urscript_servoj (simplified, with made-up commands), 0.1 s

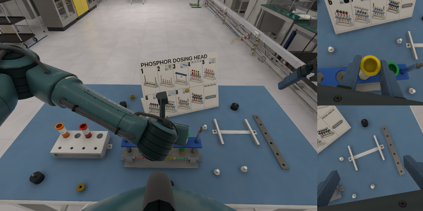R joints 40 81 -18 122 75 -91 -137, 433 -399 365, 49 -9 -87, -17 -99 0, 110. L joints 91 12 -109 124 35 -84 -73, 407 -36 224, 69 -19 -70, -27 -96 0, 31. Torso joints 481. Base. Head 0 45. Camera 111 0 612, 71 0 -70, 0 -100 0
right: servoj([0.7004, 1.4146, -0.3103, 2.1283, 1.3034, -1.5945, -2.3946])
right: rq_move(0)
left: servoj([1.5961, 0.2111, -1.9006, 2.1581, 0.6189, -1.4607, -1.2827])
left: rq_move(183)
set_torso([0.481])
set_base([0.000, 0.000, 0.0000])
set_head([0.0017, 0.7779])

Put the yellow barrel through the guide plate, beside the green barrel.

left: servoj([1.5413, 0.2008, -1.9586, 2.1275, 0.5399, -1.4421, -1.2566])
left: rq_move(253)
set_base([0.000, 0.000, -0.0004])
